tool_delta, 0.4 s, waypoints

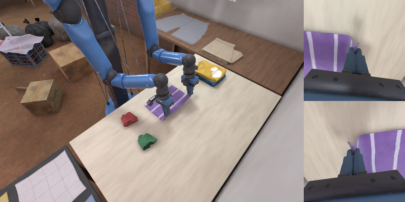R 73 738 499, 18 97 -18, -67 26 70, 6. L 234 738 655, 18 97 -18, 67 -26 -70, 5. Base. Camera 1566, -1 78 62, 100 2 0

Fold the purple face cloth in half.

R500547474517500500501 L500453473483500500501 B500500500
